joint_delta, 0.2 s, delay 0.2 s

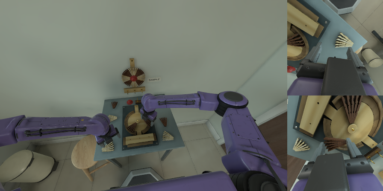R joints 88 35 78 109 -70 -91 -33, 443 -78 865, 2 2 -100, 71 70 3, 71. L joints 108 51 54 134 -75 -78 -51, 346 157 862, 1 -1 -100, -43 90 -1, 84. Torso joints 745. Base. Camera 129 -10 1461, 68 -9 -73, -13 -99 0

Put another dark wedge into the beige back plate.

R491469489508479518528490 L489580458544440492432500 B500500500
